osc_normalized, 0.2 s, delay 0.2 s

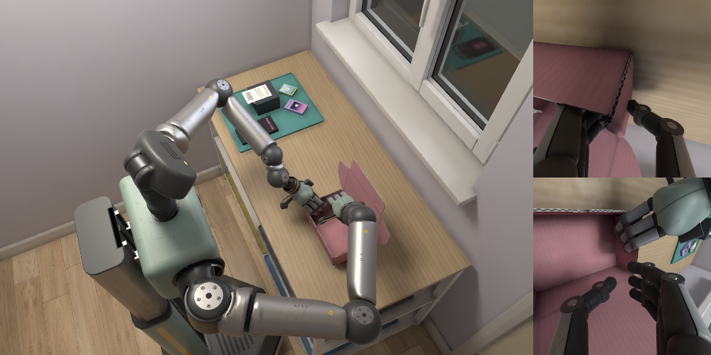R 572 13 905, 14 58 -81, -8 82 57, 16, tips 0 -17 145, 23 17 146, 0 17 146, -23 17 146. L 547 107 805, 57 -26 -78, 15 97 -21, 13, tips 0 14 142, 23 -20 147, 0 -16 146, -23 -13 145. Base. Camera 140 -598 2202, 16 53 -83, 92 -39 -7

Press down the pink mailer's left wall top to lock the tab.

[0.039, 0.286, -0.036, 0.188, 0.047, 0.070, 0.73, 0.000, 0.000, 0.000, 0.000, 0.000, 0.000, 0.000, 0.000, 0.000, 0.000, 0.000, 0.000, 0.001, 0.002, 0.000, 0.000, 0.000, 0.000, 1.00, 0.000, 0.000, 0.000, 0.000, 0.000, 0.000, 0.000, 0.000, 0.000, 0.000, 0.000, 0.000, 0.000, 0.000, 0.000]
